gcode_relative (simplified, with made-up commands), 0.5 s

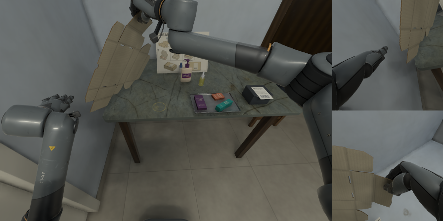R 728 102 1217, 74 34 -58, 28 63 72, 0, tips 17 44 122, 25 58 124, 6 57 124, -13 56 120. L 477 391 936, 25 15 -96, -83 -48 -29, 27, tips 58 -103 74, 33 -140 100, 6 -153 101, -22 -144 97. Base. Head 0 46. Camera 131 1 1337, 70 0 -72, 0 -100 0

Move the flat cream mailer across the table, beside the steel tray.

T1 G91 G1 X-1.1 Y4.3 Z-39.0
T2 G91 G1 X0.0 Y0.0 Z0.0 A0.0 B0.0 C0.0 S27.6
